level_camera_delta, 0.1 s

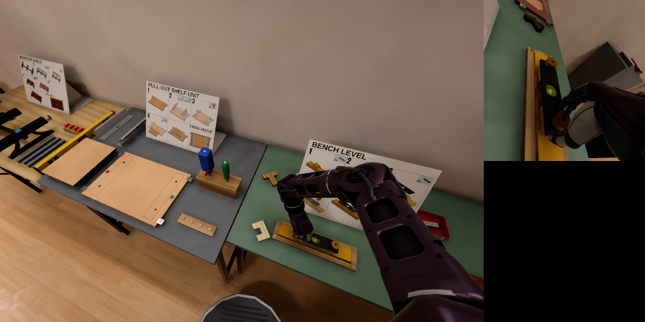R 209 701 256, 0 100 0, 50 0 -87, 34, tips 12 16 105, 20 62 105, 5 62 105, -8 33 56, -18 32 50. Base. Camera 1587, 0 77 64, 100 0 0

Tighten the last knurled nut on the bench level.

R500500500500435499492t500505500i500496500m500495500r500500500l500500500 B500500500
